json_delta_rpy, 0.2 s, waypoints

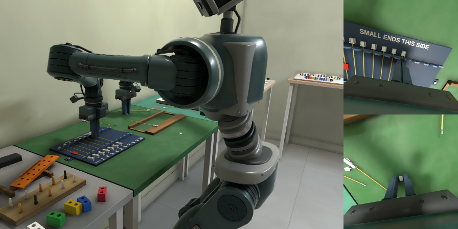R 590 -220 13, 0 1 -100, -1 100 1, 18. L 485 105 23, 0 0 -100, 0 -100 0, 1. Base. Camera -275 868 446, 46 -83 -30, -87 -49 4

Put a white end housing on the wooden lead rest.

{"right": {"position": {"x": 0.7, "y": 0.8, "z": -2.8}, "rotation": {"roll": 0.0, "pitch": -0.1, "yaw": 0.0}, "grip": 0.00}, "left": {"position": {"x": -0.4, "y": -0.2, "z": -4.2}, "grip": 0.11}, "base": {"forward": 0.1, "left": 0.0, "turn_left": 0.0}}
